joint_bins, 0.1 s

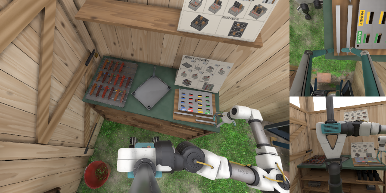R joints 108 112 -118 99 -99 79 -149, 260 -606 55, 0 0 -100, 75 -66 1, 108, tips 0 -22 199, 19 11 200, -119 69 177. Torso joints 444. Base. Camera 36 -14 1087, 42 0 -91, -1 -100 -1

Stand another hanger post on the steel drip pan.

128 126 124 126 129 124 127 158 128 128 128 128 128 128 128 128 128 128 128 128 128
